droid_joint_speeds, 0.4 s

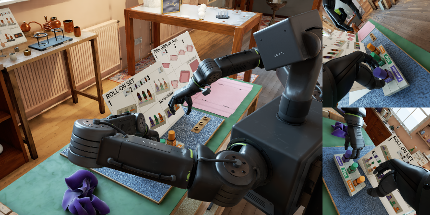R joints 105 46 -101 118 76 -54 39, 491 -77 1071, 0 0 -100, 77 64 0, 41, tips 12 12 105, 20 66 106, 6 67 106, -8 34 55, -18 33 50. L joints 107 42 -125 109 107 -29 -18, 481 86 972, 0 2 -100, -31 95 2, 38, tips 13 -14 105, 20 -65 105, 5 -64 105, -8 -34 52, -18 -34 47. Torso joints 760. Base. Camera -168 625 1678, 63 -57 -52, -67 -74 0

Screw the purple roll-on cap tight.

[0.00, 0.00, 0.00, 0.00, 0.00, 0.00, 0.00, 0.48, 0.000, 0.000, 0.000, 0.000, 0.000, 0.000, 0.000, 0.000, 0.000, 0.000, 0.000, 0.000, 0.000, 0.000, 0.000, -0.25, 0.08, 0.37, 0.41, -1.96, -0.84, 2.90, 0.53, 0.000, 0.000, 0.000, 0.000, 0.000, 0.000, 0.000, 0.000, 0.000, 0.001, 0.000, 0.003, -0.001, 0.000, 0.002, -0.001, 0.000, 0.000, 0.000]
